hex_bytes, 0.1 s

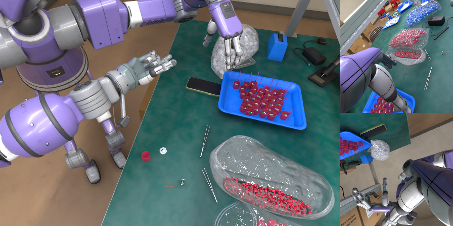R 2 373 456, 90 -33 29, -8 53 85, 72, tips 15 -12 123, 15 106 124, 6 43 74, -10 40 66. L 142 404 523, 0 100 0, -52 0 85, 96, tips 15 12 123, 23 -106 124, 6 -106 125, -10 -40 66. Camera 1453, 1 80 61, 100 -1 0

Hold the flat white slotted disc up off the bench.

87B77C85E94C94C9C6412800800800800800800800800800800800800800800800800800800000800800800800800800800800800800800800
